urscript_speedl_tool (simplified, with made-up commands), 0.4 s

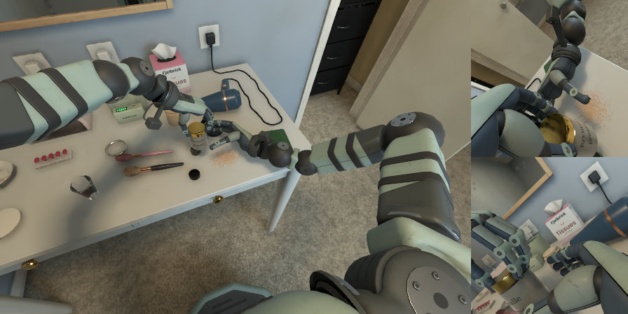R -69 451 423, -98 0 -19, -19 0 98, 76, tips 12 -5 104, 18 83 105, 3 84 105, -11 84 102. L -101 417 409, 0 100 1, -92 0 -39, 38, tips 13 -12 105, 18 -61 105, 3 -63 105, -10 -59 102. Camera 542, 0 80 61, 100 0 0

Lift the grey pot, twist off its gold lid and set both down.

right: speedl(in_tool([-0.003, -0.001, 0.101, 0.00, 0.00, 0.00]), a=5)
right: rq_move(52)
right: set_thumb([0.000, 0.015, 0.001])
right: set_index([0.000, -0.012, 0.000])
right: set_middle([0.000, -0.015, 0.000])
right: set_ring([0.000, -0.011, 0.000])
left: speedl(in_tool([0.000, 0.000, 0.000, 0.00, 0.00, 0.00]), a=5)
left: rq_move(182)
left: set_thumb([0.000, 0.000, 0.000])
left: set_index([0.000, 0.000, 0.000])
left: set_middle([0.000, 0.000, 0.000])
left: set_ring([0.000, 0.000, 0.000])
